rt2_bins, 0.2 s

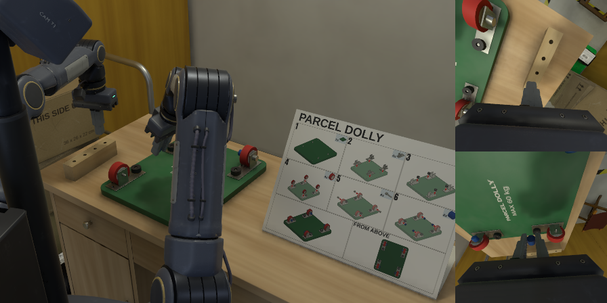R 551 37 873, 19 41 -89, -91 42 0, 16. L 642 248 856, 0 0 -100, 2 100 0, 0. Base. Camera -567 -435 1550, 84 22 -50, 25 -97 -2

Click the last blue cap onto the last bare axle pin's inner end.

0 128 127 128 128 128 128 255 128 127 128 128 128 128 255 121 109 137
